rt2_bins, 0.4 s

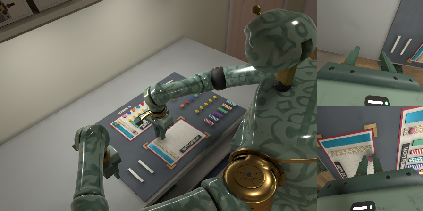R 486 -35 30, 0 0 -100, 98 -20 0, 17. L 494 270 109, 0 0 -100, -26 -96 0, 60. Base. Camera 35 591 893, 43 -60 -67, -85 -51 -8

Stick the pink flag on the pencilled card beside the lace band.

0 128 128 122 128 128 132 255 128 128 128 128 128 128 116 128 128 128
